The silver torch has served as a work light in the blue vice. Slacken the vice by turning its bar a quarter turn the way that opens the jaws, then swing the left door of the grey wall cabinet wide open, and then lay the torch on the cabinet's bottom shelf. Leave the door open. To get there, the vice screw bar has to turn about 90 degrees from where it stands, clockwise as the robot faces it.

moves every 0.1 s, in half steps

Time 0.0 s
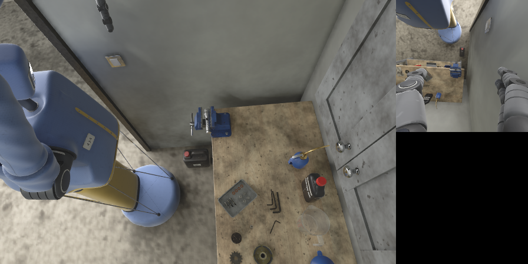C562 R406627446499600501499499600152t500408677i515590678m485590678e373558338

R496498502t500501500i500499500m500499500
R500516496501496497500t500509500i500491500m500491500e518502482
R505542488502488495500t500512500i500488500m500488500e543504456
R511568481504482494500t500511499i500489499m500489499e573514441
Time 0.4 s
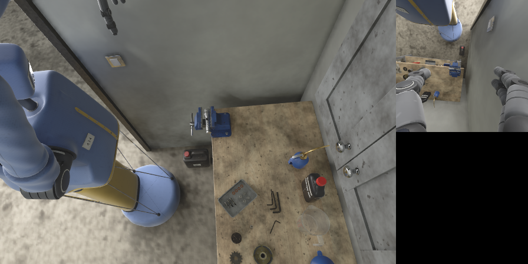C562 R407633445502600501493499600138t500419677i515579679m485579679e377559334

R517586476507478492500t500508499i500490499m500490499e593524436
R519596475507476492500t500506500i500489500m500489500
R516594474506474490500t500506500i500488500m500488500
R513594476506474490500t500506500i500488500m500488500e590540453
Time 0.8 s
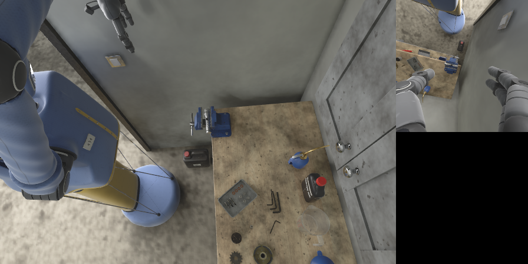C562 R412653439508599506475496597115t500427677i515565678m485565678e395564322

R512596479506474490500t500507500i500488500m500488500e585542455
R517600476506474490500t500508500i500488500m500488500e575540458
R519600475506474490500t500509500i500488500m500488500e562536463
R519602475506474490500t500509500i500488500m500488500e560538463
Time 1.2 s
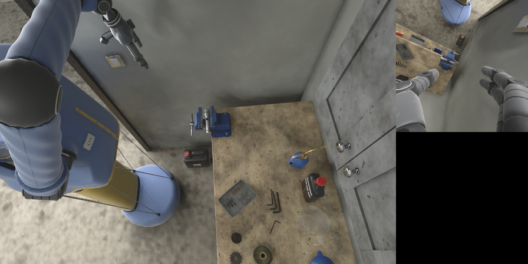C562 R416675434513598513457494590090t500437677i515551678m485551678e411572314

R517602476506474490500t500509500i500488500m500488500e556540470
R519602475506474490500t500510500i500488500m500488500e555540471
R519602475505474488500t500510500i500488500m500488500
R517600476505474488500t500511500i500488500m500488500
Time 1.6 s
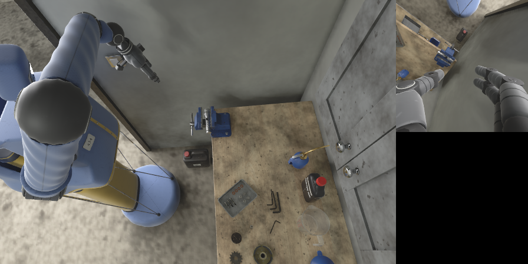C562 R421697428518596520440495580064t500450677i515536678m485536678e422580309

R517600476506474490500t500512500i500488500m500488500e555548477
R520600477506474490500t500512500i500488500m500488500e555550477
R521602474506472490500t500512500i500488500m500488500e556554479
R519602475505472488500t500512500i500495500m500495500e559560479
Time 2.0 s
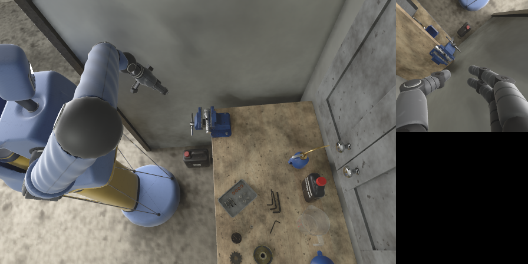C562 R426719423520594528425496566034t500465677i515522678m485522678e433591305

R519600475507474487500t500513500i500495500m500495500e561566479
R519602475508474489500t500513500e563574478
R519600475506474490500t500503499i500496499m500496499e564580472
R519602475505474488500t500510496i500490497m500490497e564590472
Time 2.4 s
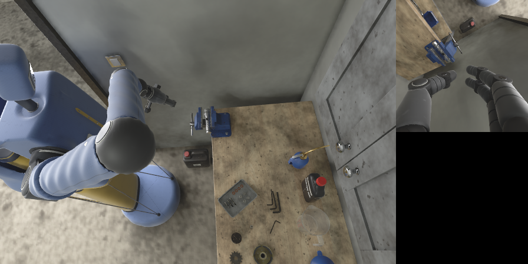C562 R430741417521591537413500550019t500476676i515518678m485518678e446605301

R521602474505474488500t500503499i500498499m500498499e564600466
R520600477506474490500t500510497i500495498m500495498e563608455
R519602475506474490500t500513496i500492497m500492497e558618446
R519602475505474488500t500498502i500505502m500505502e554626437
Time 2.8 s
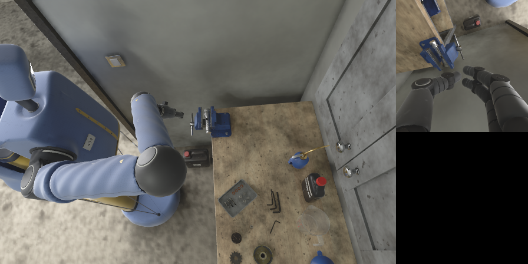C562 R435763412520587545406505533000t500489672i515510675m485510675e459627294

R521600474505474488500e546632426
R521602474506474490500e536634415
R519602475506474490500e526640409
R520600477507474487500e514640408
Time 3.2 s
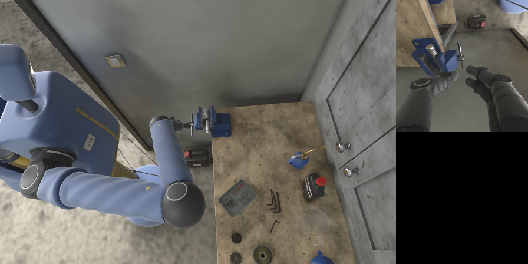C562 R440785406517584552402511514015t500481676i515518678m485518678e467655279

R521596479507474487500e503632411
R517586480506478490500e495612422
R514566484504482494500
R509542491503488496500
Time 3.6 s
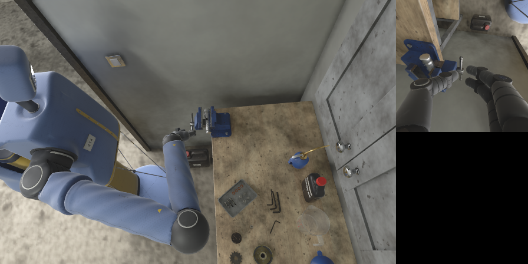C562 R444802402514581557401517500015t500480676i515518678m485518678e467677265

hold
R498502501
hold
hold
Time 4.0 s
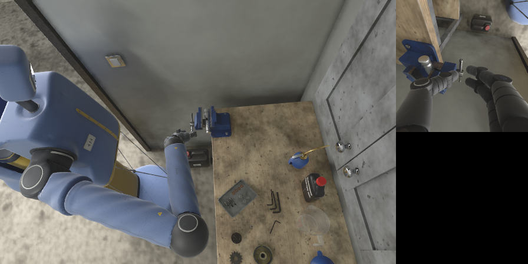C562 R444803402513581558401517499015t500480676i515518678m485518678e466680262

hold
hold
R496496506
hold
hold
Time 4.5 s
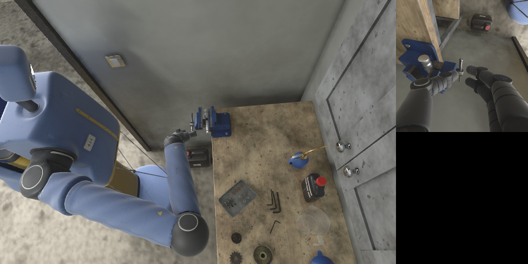C562 R444803402513581558401517499015t500480676i515518678m485518678e467680263

hold
R501512511t500503500i500496500m500496500
R506528521t500505500i500495500m500495500
R510540529499500498500i500494500m500494500
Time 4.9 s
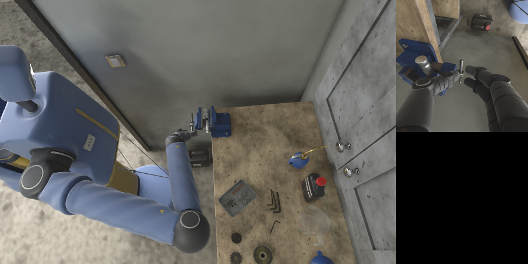C562 R445807405513581557401517499008t500484676i515515678m485515678e467683265

R510542529501500497500t500505500i500494500m500494500e511540521
R509542527504500498500t500504500i500494500m500494500
R506540526506502499500t500505500i500494500m500494500
R504542521513502500500t500505500
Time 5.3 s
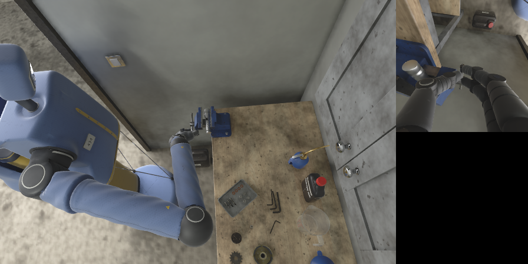C562 R447816411514579560402518500000t500489676i515509679m485508679e469693269

R501540515521504501500t500504498i500496498m500496498
R502540508525504501500
R502532508529504499500e462598432
R502530508530504501500
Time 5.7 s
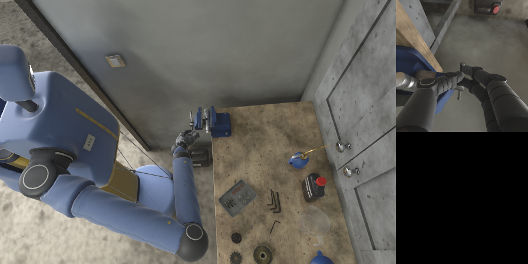C562 R447824412515568572401516505000t500492675i515509678m485506677e464711258

R500528509530504501500
R500526513530504501500
R500526513530504503500
R501524515530504503500e457584472
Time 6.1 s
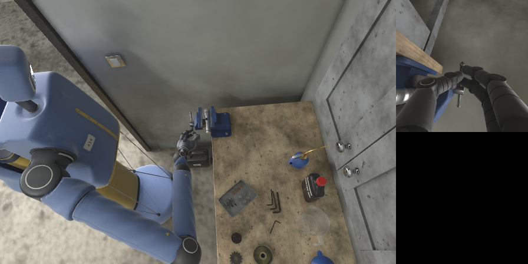C562 R447829415515552584401511511000t500492675i515508677m485506677e455730249

R500522518530504503500e460580482
R500520522530504503500e462578490
R501518524530504503500e464576495
R501516524529502504500
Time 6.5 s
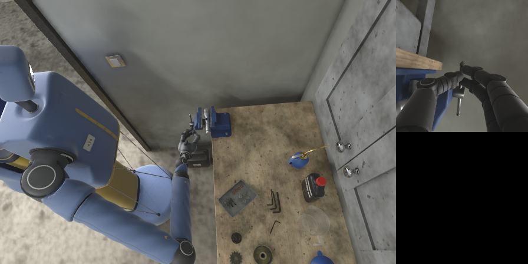C562 R446833419516534593401506515000t500492675i515508677m485506677e448745248

R500514527529502504500
R500510527527502505500
R501506524523502502500
R502502517514502502500
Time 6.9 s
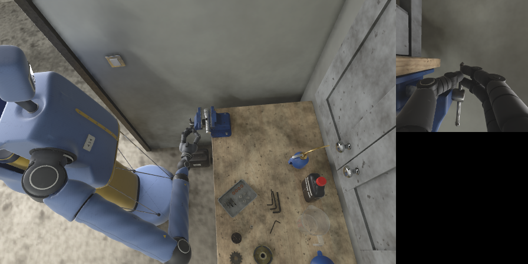C562 R446835423516518597401501516000t500492675i515506677m485507677e442758249

hold
hold
hold
R495488476t500499500i500499500m500498500
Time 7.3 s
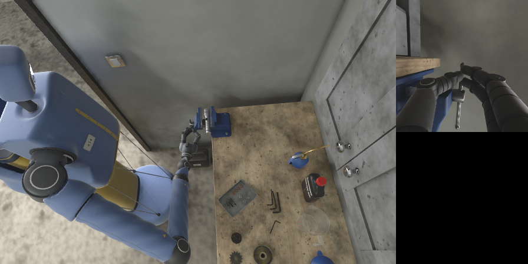C562 R446835423516517597401500516000t500492675i515506677m485507677e441760250

R489476447t500492501i500508501m500507501e489468447
R494458425496502497500t500481502i500518501m500518501e488446428
R505440420494504492500t500477502i500525501m500524501e487432419
R518428424490506489500m500519500e487422419
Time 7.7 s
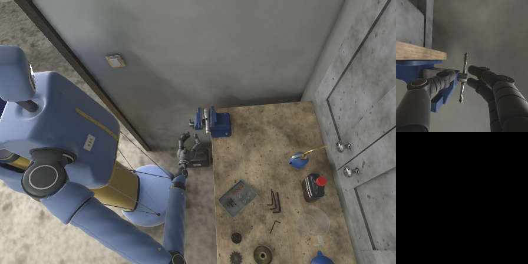C562 R447825407519520596402504519032t500471677i515526678m485526678e438751236

R530420436487508488500t500491500e490416427
R543416447484510486500e496412437
R548412454484510486500e496412446
R552410456483510484500e493412450
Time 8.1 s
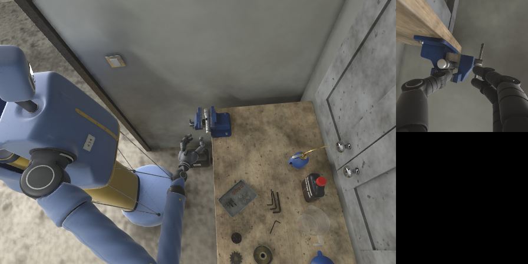C562 R456808395529528592405516525044t500466677i515532678m485533678e437733223

R552412456483510484500e490414453
R552412456483512484500e489414456
R550412457483512484500e488416462
R551410459483512484500e486414462
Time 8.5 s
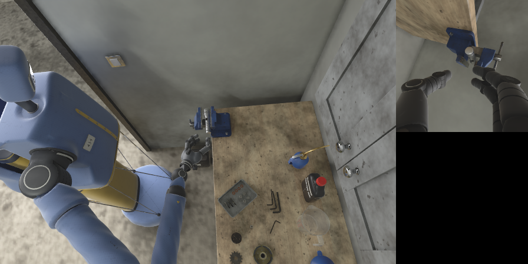C562 R468790385540535585410531530044t500466677i515533678m485533678e435715214

R553412458483512484500e484416468
R551414459483512484500e481416467
R552412456483512484500e479418470
R550412457483512484500
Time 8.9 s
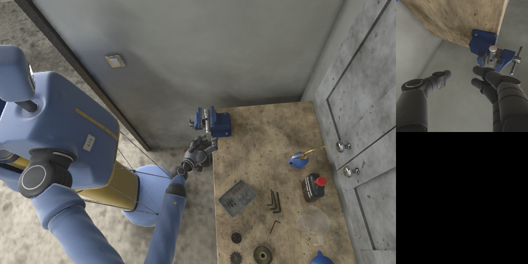C562 R480772375551539576417545532044t500466677i515533678m485533678e432697208

R553412458481512485500
R551412459481512485500e478422482
R551412459483512484500e477422485
R553412458483512484500e475424486
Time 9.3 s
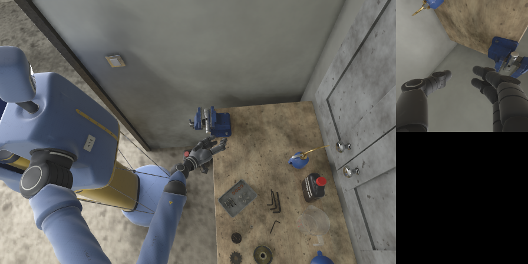C562 R491754365562541567426558533044t500466677i515533678m485533678e428681204

R551412459481512485500e476424487
R551412459481512485500e478428491
R551412459483512484500e477432494
R553414458483512484500e476434496
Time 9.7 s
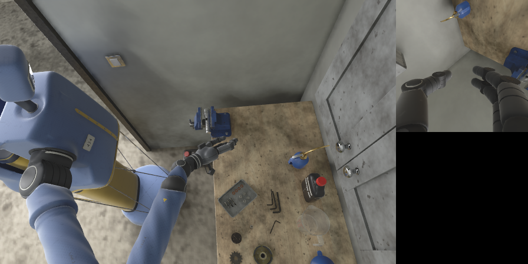C562 R503735355572541556436570530044t500466677i515533678m485533678e423665203

R552414456481514485500
R550410457481514485500
R551412459483512484500
R551412459483512484500e481450503
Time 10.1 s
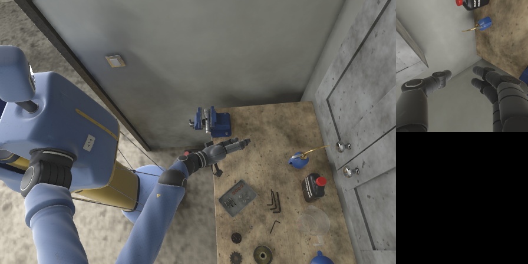C562 R515717345580539545447581526044t500466677i515533678m485533678e419653203

R553412458483514484500e483448506
R551412459483514484500e487454511
R552414461481514485500e488460508
R551412459482512482500e487460509
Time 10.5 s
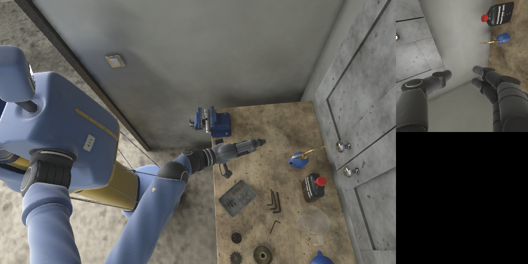C562 R527699335588534533458589519044t500466677i515533678m485533678e416642205

R551414459482512482500e487466506
R551414459483514484500e490470507
R551412459483514484500e494472510
R551414459483512484500e490474507
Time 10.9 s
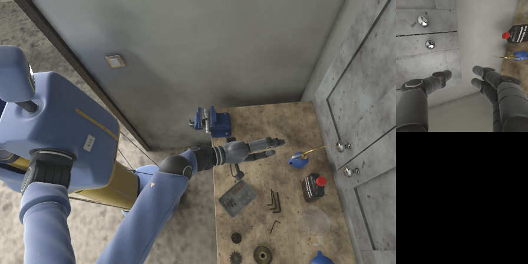C562 R538681325594527521471595511044t500466677i515533678m485533678e414634207

R550414462483512484500
R549416460483512484500
R547420463483512484500
R537434471487510487500e499486507
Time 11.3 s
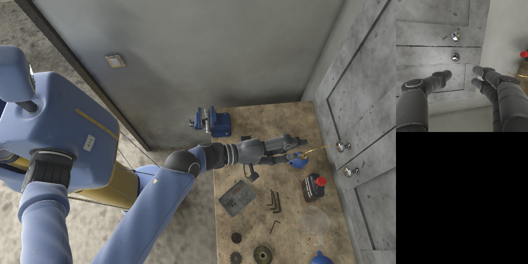C562 R549664316598518511482598501044t500466677i515533678m485533678e413629210

R526450480490508489500e498488505
R512472492
R500490500
hold
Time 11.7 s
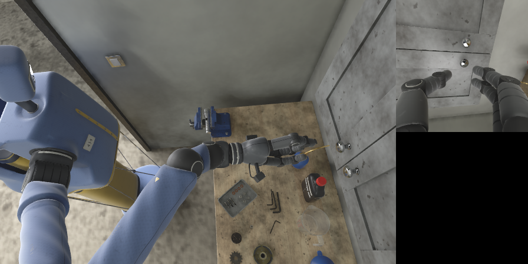C562 R552660314598515508485599498044t500466677i515533678m485533678e412626211

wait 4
R496496504
hold
hold
hold
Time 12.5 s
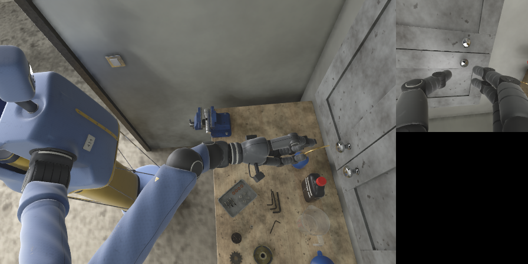C562 R552660314598515508485599499044t500466677i515533678m485533678e412626211

R519502506
R542506508
R558510509e531514518
R563510509e530510521
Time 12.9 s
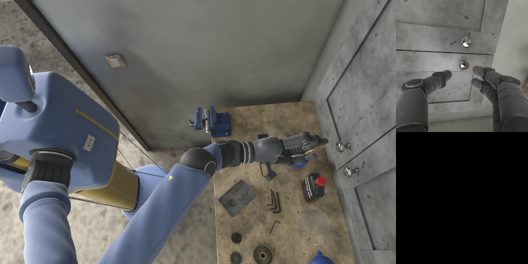C562 R562662315598516508485599499044t500466677i515533678m485533678e417627214

R560508508e532514520
R553506507e529516517
R544502507e526514516
R535504507e522512513
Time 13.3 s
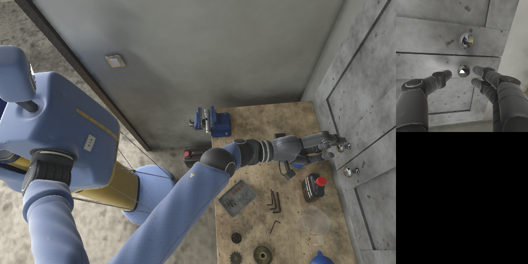C562 R573664316598516508484599499044t500466677i515533678m485533678e423629219

R530502507e520510513
R528500506
R516498505
hold
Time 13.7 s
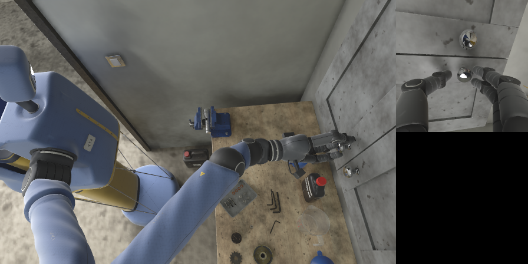C562 R579665316598515508485599499044t500466677i515533678m485533678e426629222

hold
hold
hold
R497498504
Rt500509500i500491500m500492500
